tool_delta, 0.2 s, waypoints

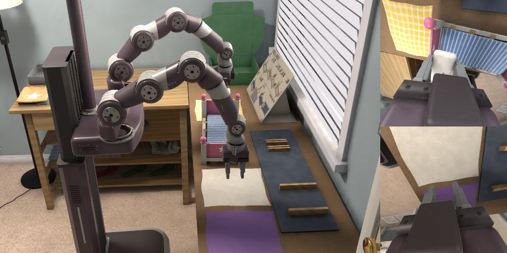R 154 991 1332, 1 100 1, 100 -1 1, 44. L 147 887 1867, 0 98 19, -3 19 -98, 52. Base. Camera 1876, -1 50 86, 100 2 0

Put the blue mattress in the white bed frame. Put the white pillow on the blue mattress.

R500500500 L502503516500500500491 B500500500
